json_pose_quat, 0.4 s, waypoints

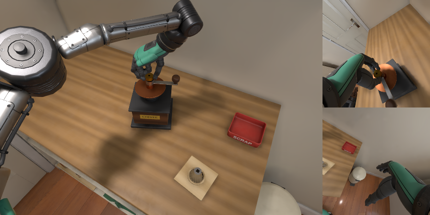R 441 -171 1131, 0 0 -100, 100 0 0, 96, tips 15 -12 123, 21 106 124, 4 106 125, -13 107 122, -28 104 102. L 568 367 1017, 0 1 -100, 61 -80 -1, 19, tips 14 -30 124, 24 -63 125, 5 -65 125, -10 -43 56, -22 -42 51. Base. Camera 270 3 1429, 43 46 -78, 70 -71 -3
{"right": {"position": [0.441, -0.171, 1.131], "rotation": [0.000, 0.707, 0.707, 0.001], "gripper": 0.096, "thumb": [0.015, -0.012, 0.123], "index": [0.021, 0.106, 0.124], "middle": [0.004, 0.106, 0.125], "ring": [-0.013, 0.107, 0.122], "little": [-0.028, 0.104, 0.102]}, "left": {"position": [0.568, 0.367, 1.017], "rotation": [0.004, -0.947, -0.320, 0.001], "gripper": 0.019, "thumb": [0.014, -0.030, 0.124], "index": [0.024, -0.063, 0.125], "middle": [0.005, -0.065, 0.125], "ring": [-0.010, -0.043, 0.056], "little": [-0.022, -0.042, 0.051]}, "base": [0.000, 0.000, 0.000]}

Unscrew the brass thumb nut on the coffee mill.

{"right": {"position": [0.441, -0.170, 1.131]}, "left": {"rotation": [0.001, -0.891, -0.454, 0.000], "gripper": 0.004, "thumb": [0.018, -0.056, 0.115], "index": [0.022, -0.052, 0.121], "middle": [0.005, -0.054, 0.120], "ring": [-0.010, -0.042, 0.056], "little": [-0.021, -0.042, 0.051]}}
